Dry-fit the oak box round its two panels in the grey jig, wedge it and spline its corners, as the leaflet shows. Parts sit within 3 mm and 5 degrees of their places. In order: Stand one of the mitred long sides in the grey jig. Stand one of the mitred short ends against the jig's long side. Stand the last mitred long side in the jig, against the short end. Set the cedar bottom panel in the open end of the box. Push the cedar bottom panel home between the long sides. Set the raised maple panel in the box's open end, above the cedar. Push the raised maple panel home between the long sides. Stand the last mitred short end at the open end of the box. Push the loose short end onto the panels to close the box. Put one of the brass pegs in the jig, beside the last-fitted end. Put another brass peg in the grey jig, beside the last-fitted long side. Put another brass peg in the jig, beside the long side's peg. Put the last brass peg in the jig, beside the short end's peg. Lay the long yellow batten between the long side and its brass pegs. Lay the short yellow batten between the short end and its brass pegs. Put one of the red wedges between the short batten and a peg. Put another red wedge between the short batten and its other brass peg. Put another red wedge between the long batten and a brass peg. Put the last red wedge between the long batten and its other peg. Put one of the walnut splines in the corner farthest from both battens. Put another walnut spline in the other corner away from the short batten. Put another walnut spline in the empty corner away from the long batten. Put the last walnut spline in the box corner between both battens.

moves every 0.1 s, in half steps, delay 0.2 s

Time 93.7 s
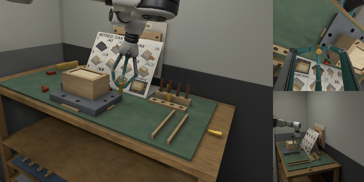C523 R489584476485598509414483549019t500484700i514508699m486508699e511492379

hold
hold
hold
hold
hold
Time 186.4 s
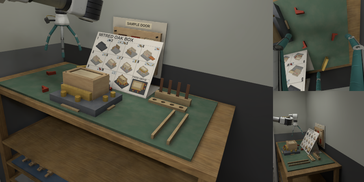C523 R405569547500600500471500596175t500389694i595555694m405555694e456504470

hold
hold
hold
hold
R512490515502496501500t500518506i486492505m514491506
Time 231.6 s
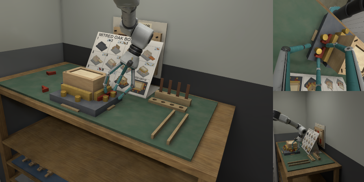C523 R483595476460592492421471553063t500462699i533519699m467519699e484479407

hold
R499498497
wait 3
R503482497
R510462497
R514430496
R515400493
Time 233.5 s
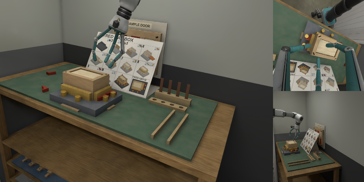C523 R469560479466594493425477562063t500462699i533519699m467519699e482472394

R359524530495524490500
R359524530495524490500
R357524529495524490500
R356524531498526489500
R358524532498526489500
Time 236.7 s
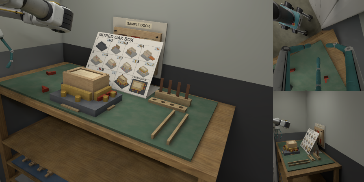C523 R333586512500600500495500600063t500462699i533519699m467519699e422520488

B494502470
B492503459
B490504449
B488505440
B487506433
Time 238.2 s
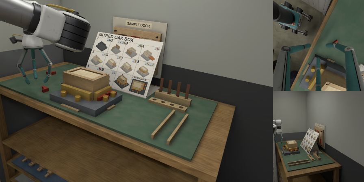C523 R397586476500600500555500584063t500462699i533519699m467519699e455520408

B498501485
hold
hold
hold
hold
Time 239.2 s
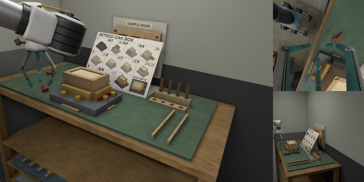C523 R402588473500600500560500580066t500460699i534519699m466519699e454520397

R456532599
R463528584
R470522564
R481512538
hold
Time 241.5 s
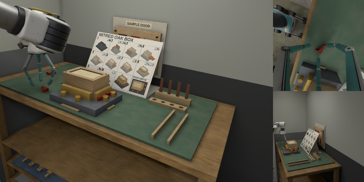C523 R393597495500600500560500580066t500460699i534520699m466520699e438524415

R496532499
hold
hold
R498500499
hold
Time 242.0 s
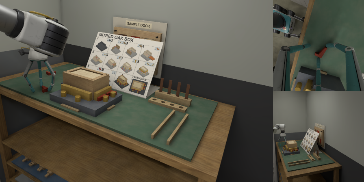C523 R392604495500600500561500579066t500460699i534520699m466520699e437526415

hold
Ri493496500m507496500
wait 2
Ri497499500m503499500
Ri496498500m504498500
Ri494498500m506498500
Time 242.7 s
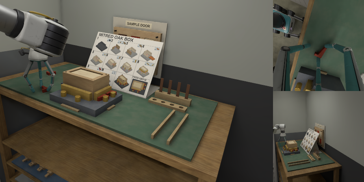C523 R392604495500600500561500579057t500460699i529516700m471516700e437527415

Ri493498499m508498500
Ri492498499m509498500
Ri491499498m510499499
Ri490499497m510499497
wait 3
R496476499
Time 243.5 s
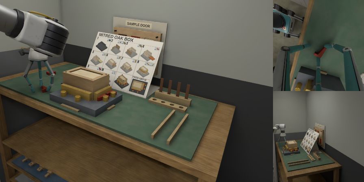C523 R392604495500600500561500579056t500460699i528515699m472515700e437526415

R500454494501500498500
R520442473506498496500
R542444445511496493500
R561454419514494490500
R573462404517494489500
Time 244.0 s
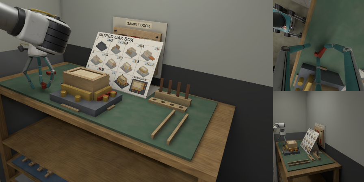C523 R395597492502600502560497580056t500460699i528515699m472515700e442524411

R577468397519492487500e585482381
R578470396519492487500
R580470396517492487500
R582472403517492487500
R589476431517494487500
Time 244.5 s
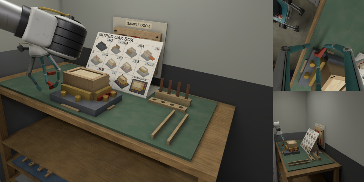C523 R410591475509599515556483581056t500460699i528515699m472515700e456522393

R593482462515494488500
R578502489510496491500
R552520501506498494500
R526524505
hold
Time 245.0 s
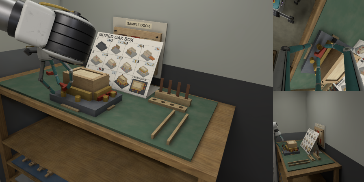C523 R428588465515596525551471581056t500460699i528515699m472515700e465518370

R502504501501500498500
hold
hold
hold
hold
hold
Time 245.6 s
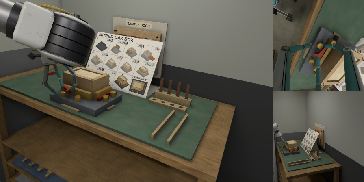C523 R431591466516595526550469581056t500460699i528515699m472515700e465519368

hold
R501502504
R503508510500498500500e502494501
R503516510
R502522507
R499528502
R498530499
R496522499
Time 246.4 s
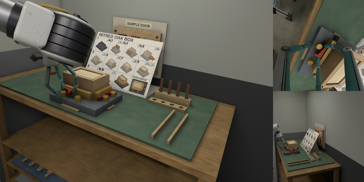C523 R432594467516595526550469581056t500460699i528515699m472515700e465519369

hold
R496504499
hold
hold
Ri499500500m501500500
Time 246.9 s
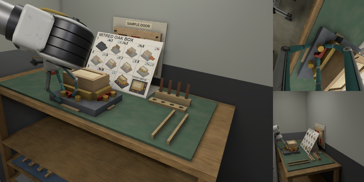C523 R431597467516595526550469581056t500460699i528515699m472516700e464520369

Ri500500501m500500501
Rt500499500i501500500m499500500
Rt500498500i501501500m499501500
Rt500499500
Rt500502500
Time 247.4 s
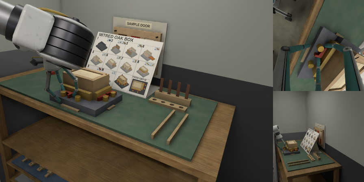C523 R431597467516595526550469581059t500460699i530516700m471516700e464521369

R496498499501498498500t500503500
R496498494501496498500
R494498492500494500500i500501499
R495498490500492500500
R492496493
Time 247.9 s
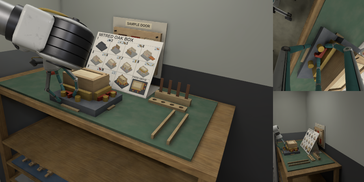C523 R431598467516595527549469582058t500461699i530516700m470517700e464521369

R487498500500496500500
R483498507i502501501m498501500
R482498509i503502501m496502500
R484498509
R484496509
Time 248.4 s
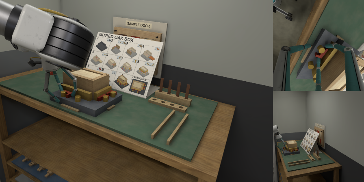C523 R430598467515595527546469583060t500462699i531517699m469518700e464521368

R487496508
hold
R495498502
R496498501
hold
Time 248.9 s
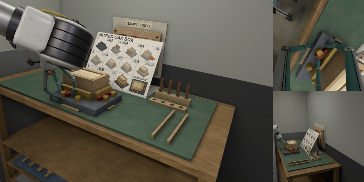C523 R427597468515595527546469583063t500462699i533518700m467519700e464522371

hold
hold
R498484493
R498466487
R493434483
R482414483500498500500e515462494
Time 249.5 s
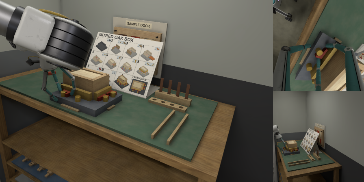C523 R427597468515595527546469583063t500462699i533518700m467519700e463522371

R448424499497494501500e503474528
R414450517495490502500e490490560
R388476538495486502500e472510590
R384490555495484502500e461514603
R399494580495484502500
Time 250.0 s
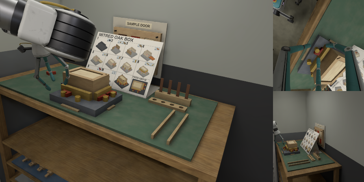C523 R417584469513596527542471586063t500462699i533519700m467519700e463518378

R423496603495486502500
R449498620497488503500
R471498629497488503500
R484496634499490504500
R490496636499490502500e445482587
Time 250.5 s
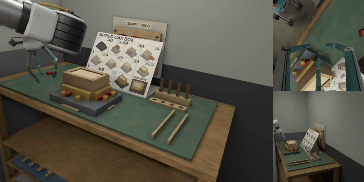C523 R402584486509597524535474590063t500462699i533519700m467519700e455519396

R490498634499490502500
R492504624499492502500
R493516595499494502500
R494530561502496501500
R496526530
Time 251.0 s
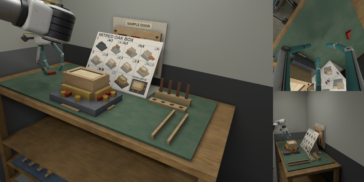C523 R400584513505597522529477593063t500462699i533519700m467519700e443516415

R498516512
hold
hold
hold
hold
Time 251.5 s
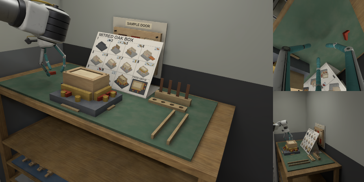C523 R400588519505597523528476593063t500462699i533519700m467519700e437517419

B503503500
B511512500
B521524501
B530534501
B534539501
B534538502
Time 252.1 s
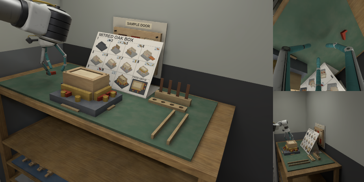C523 R399588524504597524528476593063t500462699i533519700m467519700e435518426

B530532502
B522522501
B510509500
hold
hold
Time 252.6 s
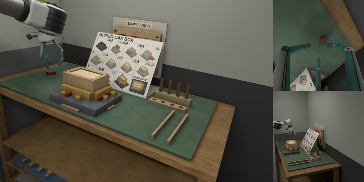C523 R387589550505597523527477593063t500462699i533519700m467519700e427517450

hold
hold
hold
hold
hold
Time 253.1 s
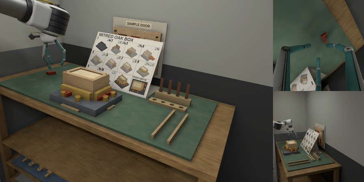C523 R390589548504597524528476593063t500462699i533519700m467519700e428518450

hold
hold
hold
R490504511498500506500t500498500i502501500m499501500
R479512525494498513500
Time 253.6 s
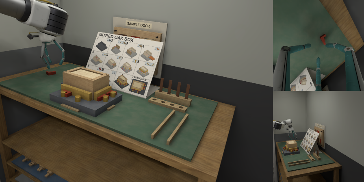C523 R388588549505597523528476593063t500462699i533519700m467519700e427518450

R469522542491498520500t500499500
R463526553489498526500i501501500
R464526551490498524500
R469520542493498521500
R481512525495498513500
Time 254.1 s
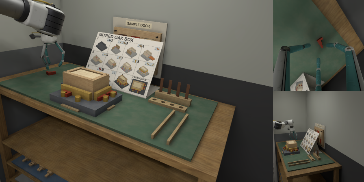C523 R385592554495598519529483594066t500460699i534520700m466520700e421518455

R490506511
hold
hold
hold
hold
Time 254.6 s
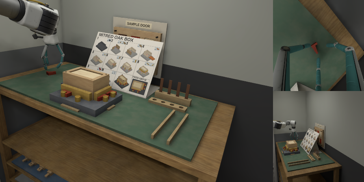C523 R380595560486598515529490595067t500460699i535520699m466520700e414519460

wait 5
R496496501
hold
hold
hold
hold
R496516501
R493534502500502500500
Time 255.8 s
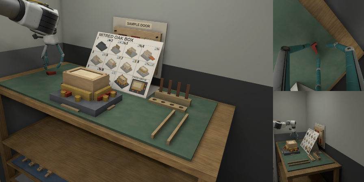C523 R380595560486598515529489595067t500460699i535520699m466520700e414519460

R492546504
R492544504
R493532502
R496516501500500500500
hold
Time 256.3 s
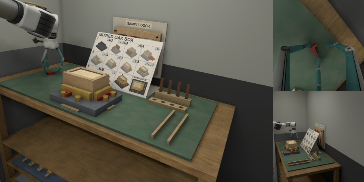C523 R379602561486598515530490595067t500460699i535520699m466520700e411521460

hold
hold
Rt500507500m507496500
hold
hold
Rt500501500
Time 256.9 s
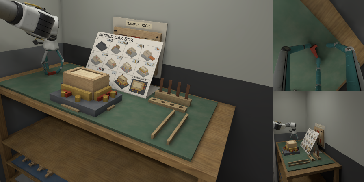C523 R379603561485598515530490595061t500464699i535520699m470518700e410522460

Rt500501500m503498499
Rt500502500m504496498
Rm505496498
Rt500503500m504495499
Rt500504500
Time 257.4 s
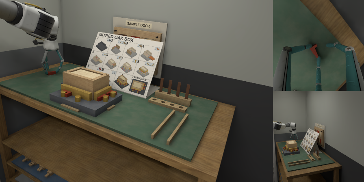C523 R379603561485598515530490595057t500466700i535520699m473516699e410522460

Rt500505499m502495500
hold
hold
R497474497
R501450492501498498500e520476498
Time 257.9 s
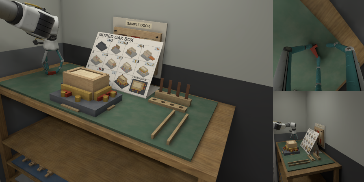C523 R379603561485598515530490595057t500467700i535520699m472516700e410522460

R518434466504484495500e556472477
R539434435506470489500
R555440407507458486500
R564442393508450484500
R566446387508448484500
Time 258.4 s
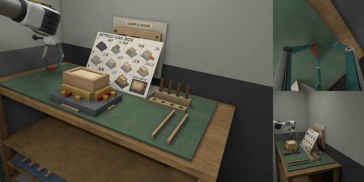C523 R383594555488598516520487597057t500467700i535520699m472516700e418519457

R567448385506446481500
R567450385506446481500e592464403
R567450385505446480500
R567450385505446480500
R568450386505446480500
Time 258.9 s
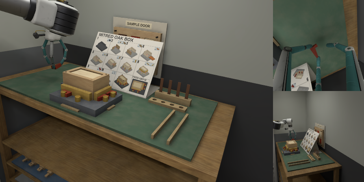C523 R398583533494598519482480596057t500467700i535520699m472516700e439514438

R568450386503446480500
R568450386503446480500
R567448385501446479500
R567450385501448479500
R566450387501448479500
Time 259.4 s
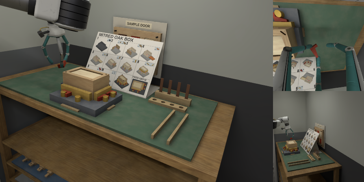C523 R413573510500598522445482582057t500467700i535520699m472516700e454507416

R568450388499448478500e530450369
R568448386499446478500
R567450385497446478500
R567450385498446476500
R566450387498448476500
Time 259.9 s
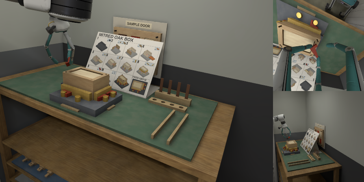C523 R428564488506597524417492555057t500467700i535520699m472516700e461498390

R567456385498448476500
R566470387495448477500
R561508396494452479500
R551552414496460482500
R535592442496472486500
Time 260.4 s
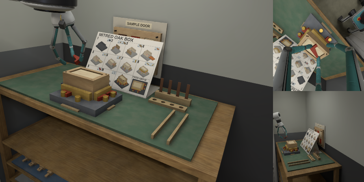C523 R442556465513596526403507522057t500467700i535520699m472516700e460491361

R517618468
R505628487
R499628496
R497610497
R495584496
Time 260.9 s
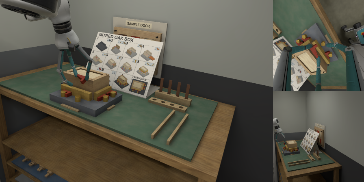C523 R449576456515595526401514506057t500467700i535520699m472516700e456491348

R495552496
hold
hold
hold
hold
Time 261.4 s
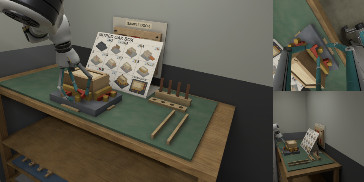C523 R448590455516595526401515506057t500467700i535520699m472516700e456496350

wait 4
R501500504501498498500
R503504510499496496500
R503510510498494495500e504502514
R503514510e504502514
R501518504e502500511
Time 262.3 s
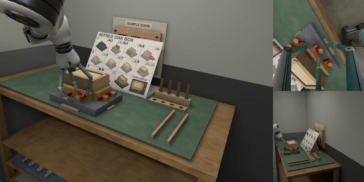C523 R449590456516595526401516505057t500467700i535520699m472516700e456496351

R497524501501498498500
R498528499
R498528499
R498520499
hold
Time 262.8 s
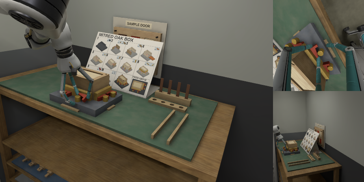C523 R450595457517595526402517503057t500467699i535520699m472516700e457497354

hold
hold
hold
Rt500499500m501500500
Rt500499500m501500500
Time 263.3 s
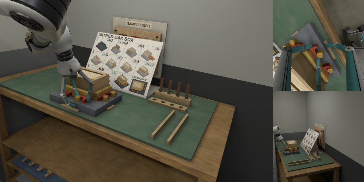C523 R450597457517595526402517503057t500467699i535520699m472516700e457498354

Rm499500500
Ri501501500
Rt500499500i502501500m498501500
Rt500498500i503502500m498501500
Rt500498500i501501500m498501500
